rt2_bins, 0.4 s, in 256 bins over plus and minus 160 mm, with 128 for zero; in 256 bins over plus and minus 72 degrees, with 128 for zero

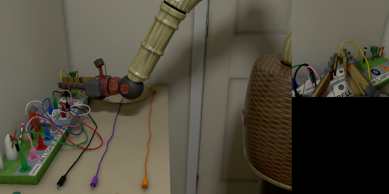R 830 -22 95, 96 -26 -11, -26 -96 1, 13. Base. Camera 343 902 433, 19 -91 -36, -98 -20 -1

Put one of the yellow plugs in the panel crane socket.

0 128 128 126 128 129 128 254 128 128 128
